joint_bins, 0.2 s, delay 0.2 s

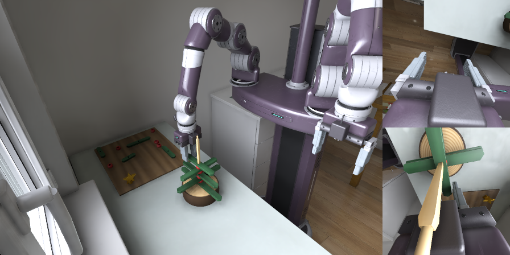R joints -13 45 8 106 0 20 -81, 440 -99 939, 0 0 -100, 100 7 0, 32. L joints 36 1 12 128 0 39 -35, 282 347 1120, 0 0 -100, 0 -100 0, 94. Torso joints 802. Base. Camera 842 544 1529, -47 -71 -52, -81 58 -6

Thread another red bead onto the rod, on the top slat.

129 126 128 129 128 129 127 89 128 128 128 128 128 128 128 255 128 128 128 128
